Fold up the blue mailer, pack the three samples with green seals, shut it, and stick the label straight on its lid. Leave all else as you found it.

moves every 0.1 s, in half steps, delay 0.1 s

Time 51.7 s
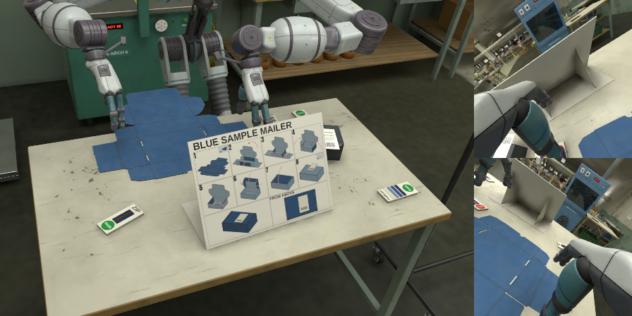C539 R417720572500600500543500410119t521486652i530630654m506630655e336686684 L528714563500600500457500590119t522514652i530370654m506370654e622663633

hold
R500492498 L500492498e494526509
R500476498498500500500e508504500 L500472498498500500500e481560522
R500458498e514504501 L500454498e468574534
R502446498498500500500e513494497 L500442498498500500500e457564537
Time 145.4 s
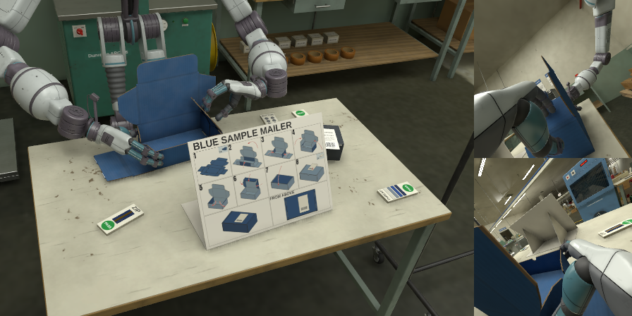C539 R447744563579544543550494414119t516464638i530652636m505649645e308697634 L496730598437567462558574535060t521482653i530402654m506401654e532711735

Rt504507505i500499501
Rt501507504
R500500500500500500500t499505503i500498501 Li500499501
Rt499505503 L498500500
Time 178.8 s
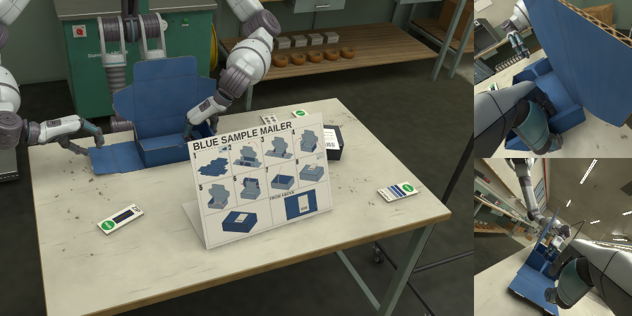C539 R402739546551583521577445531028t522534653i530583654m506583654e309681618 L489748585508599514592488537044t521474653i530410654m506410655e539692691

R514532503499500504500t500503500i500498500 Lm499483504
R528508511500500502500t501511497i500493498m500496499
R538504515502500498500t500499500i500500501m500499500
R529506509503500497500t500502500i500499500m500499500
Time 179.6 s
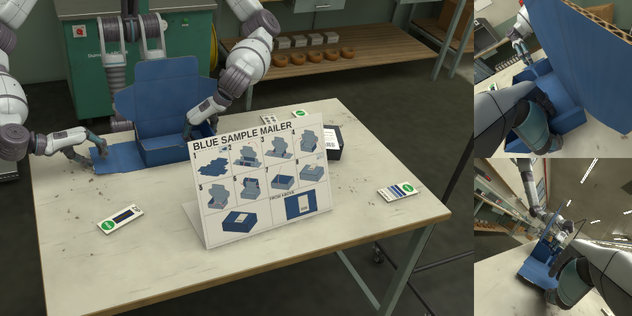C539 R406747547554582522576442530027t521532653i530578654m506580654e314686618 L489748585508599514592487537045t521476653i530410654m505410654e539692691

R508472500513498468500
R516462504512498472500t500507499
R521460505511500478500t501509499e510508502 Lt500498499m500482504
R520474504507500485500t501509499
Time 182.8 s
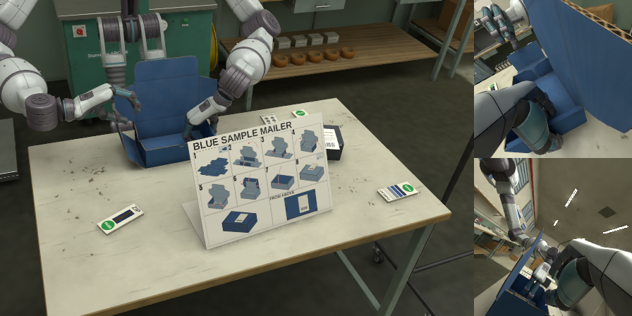C539 R430709558567569527564428526037t521528653i530585655m506586655e311684618 L489748585508599514592487537044t521475653i530410654m506410655e540692691

Rt500502500
hold
hold
hold
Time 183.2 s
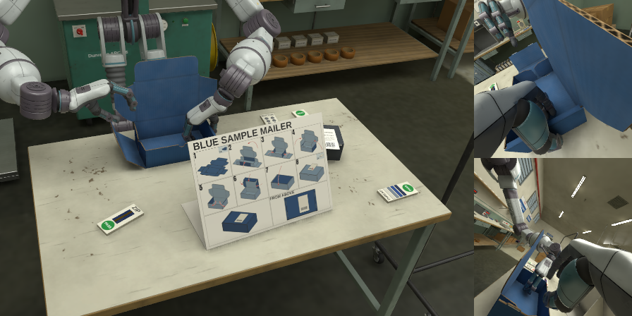C539 R428708557562574525569433528042t521526653i530589655m506589655e308680617 L490748585507599514592488537044t521474653i530410654m506410655e539692691

R449526488501498513500t500498500i500502500m500502500
R397552477501498523500t500499500i500501500m500501500e458470505 Lm500485504
R369562470502500525500t500496500i500504500m500504500e452464505 Lt500498499
R379566474502498525500t500499500i500501500m500501500e462470506
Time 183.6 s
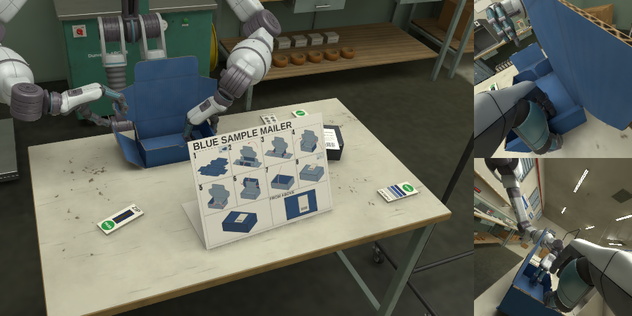C539 R417713555556579526574439528044t521526653i530590655m506590655e304677618 L490748585507599514592488537044t521474653i530410654m506409655e539692691

R419578486496498516500t500496500i500504500m500504500e483494511
R469590499492500500500t500499500i500501500m500501500e502524517
R516584512499500479500t500496500i500504500m500504500e526552520
R550560522504500466500t500495500i500505500m500505500
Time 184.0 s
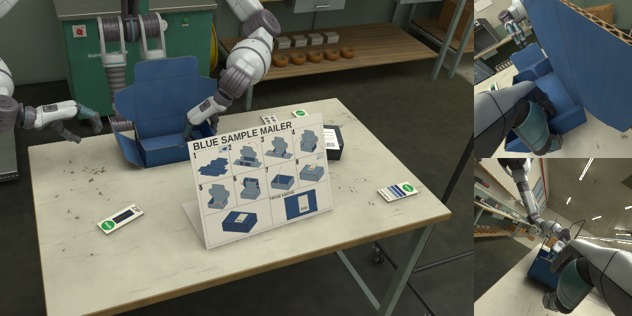C539 R399729552548584524579446529050t521523653i530593655m506594655e300676620 L490748585508599514592488537044t521474653i530410654m506410655e539692691

R606516540508500467500 Lm499485503
R645476556507500477500e546548515
R639474556505500487500e541534507
R603496542504502491500t500501500i500499500m500499500e537530506
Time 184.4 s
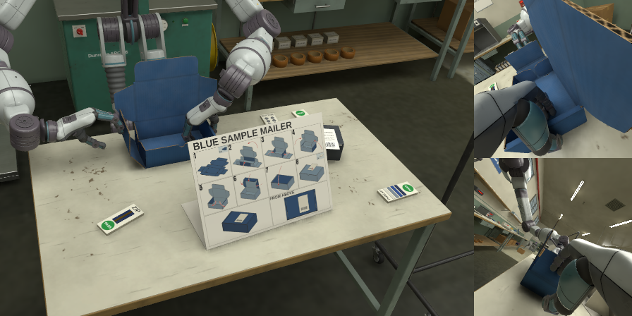C539 R420733560565570527565429527059t521518653i530598655m506598655e310689624 L489748585508599514592487537044t521475653i530410654m506410654e540693691

R574518527e536528504 Lm500491503
R557522513500500500500t500503500i500498500m500498500e531520499 Lt500496500i500503500m500499501
R539520507493500515500e511496486 Lt501492499i500505499m500502500
R527520506487500532500t501509499i500494499m500497499e491472477 Lt501489499i500506499m500502500
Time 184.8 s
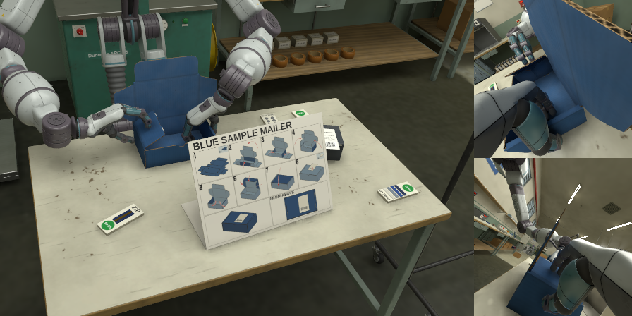C539 R437733567568568528563426525057t521519653i530597655m506597654e317694624 L489748585508599514592487537043t521474653i530410654m506410653e539692691

R516516504482500541500t501512498i500492499m500496499e481454467 Lt501490499
R515520505481500547500t500506500i500497500m500498500e486448462 Lt501491499i500501500
R515522505481500549500t500503500e495446458 Lt500494499i500498500m500500501
R513520505481500547500e503448458 Lt500496500i500497501m500499502
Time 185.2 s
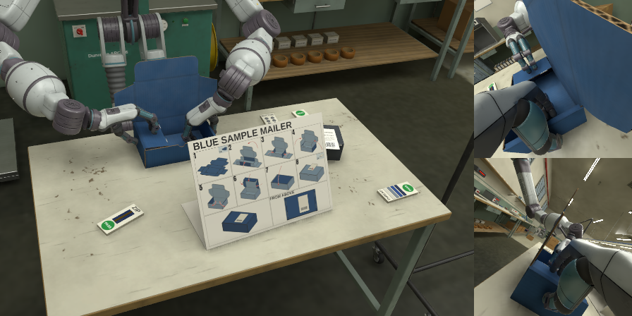C539 R441737568546586519580450533047t521525653i530591654m506594654e315686618 L489748585508599515592487537040t521474653i530416654m506411652e539693690

R509520504485500540500t500505500i500497500m500498500 Lt500497500i500497501
R504516501487500532500 Lt500498500i500497501m500498502
R500514500490500524500m500497500
R498512498492500519500t500505499i500497499m500497500 L502508502t500498499i500497500
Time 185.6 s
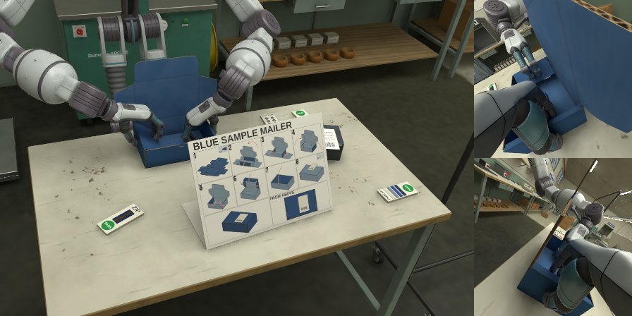C539 R441741568519598508591480537045t521526653i530590655m506593654e317677610 L489748585508599515592487537042t521475653i530414654m506411652e539692690

R497510497493500515500i500496499m500497500 L503470505499500506500t500499500
R497508497495500513500t501504500 L503424505491500510500e529482519
R497504497495500511500t500503500i500498500 L505390503487500513500i500499500
R496506499496500509500i500498500m500498500 L498394498489504514500t500502500i500497500m500499500
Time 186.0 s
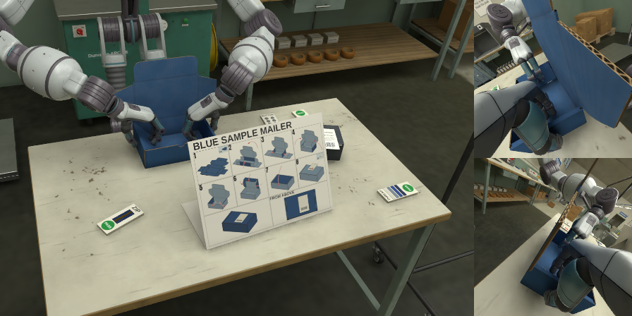C539 R440743568507600503592492538038t521530653i530588654m506590654e318674607 L490741586504599512592492537043t521474653i530411654m506409654e542691692

R494508499t500503499i500497500 L474432459487522511500t500503500i500497500m500498500
R494510499499500504500i500497500m500498500 L449466417487542505500t500502500i500498500m500499500
R495510497499500504500t500503500i500497500m500498500 L432486392485552501500t500504500i500496500m500496500
L431488390485552501500t500501500i500499500m500498500
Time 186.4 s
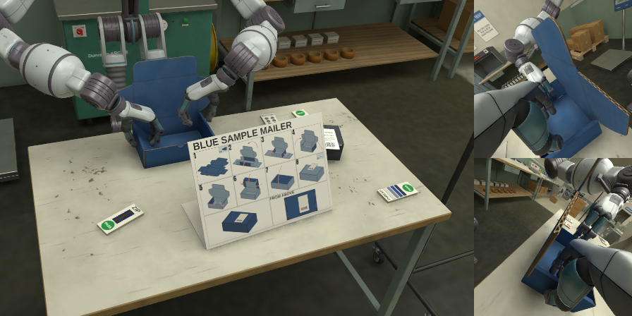C539 R440743568502600501593498538035t521532652i530587654m506588654e319673606 L485725578497600501597502522048t521476653i530408654m506408654e540687684

Rt500502500i500498500 L425494405485544501500t500504500i500496500m500495500
Rt500503500i500497500m500498500 L418502426488534499500t500501500i500499500m500499500
L407516450492520498500t500504500i500496500m500496500
Rt501505499i500496499m500497499 L407526469t500506500i500494500m500495500
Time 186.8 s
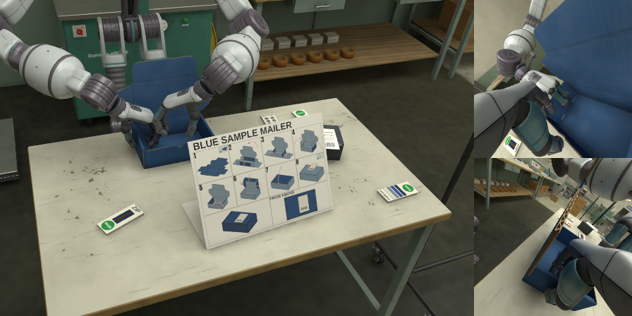C539 R439744567501600501593499538032t521533653i530585654m506587654e319673606 L469723556496600493599504489054t521479653i530405654m506404654e523680659

Rt501507498i500495499 L438522486
Rt501508498m500497499 L479508495
Ri500495499 Li500496500
Rt501507499i500494499m500498500
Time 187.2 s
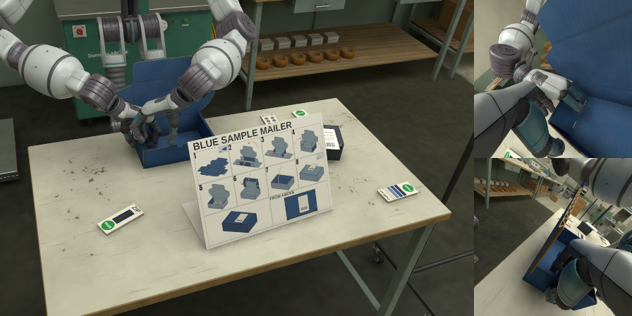C539 R439744567502600500593498538028t522536652i530583654m506584653e318673606 L455727552496600492599503486064t521485653i530401654m506399654e514681653

Rt501507499m500498500 Li500497500
Rt500508498i500494499m500497500
Rt500509498i499493499m500496500
Rt500509497i499492498m500496499 Li501498500
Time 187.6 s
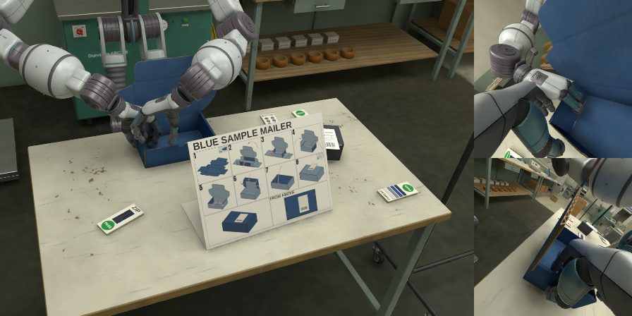C539 R439744567502600500593498538022t522539652i530581654m506582654e318673606 L456727552496600492599503486065t521485653i529399655m506399654e514681654

Rt501510498i500492498m500496499
Rt501511498i500491498m500496499
Rt501512497
Rt501514496i500489497m500495498
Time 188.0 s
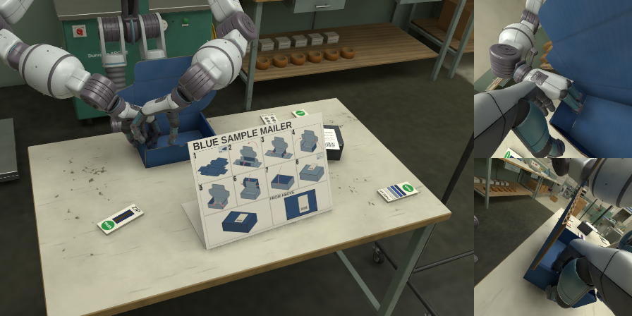C539 R439744567502600500593498538019t521540652i530580654m506580654e318673606 L456727552496600492599503486066t521485653i530399655m506399654e514681654

Rt502515496i500488497m500494499
Rt502516495m500494498
Rt502517495i499488496m501494498
Rt502519494i499487496m501493498 L499502504500500500500
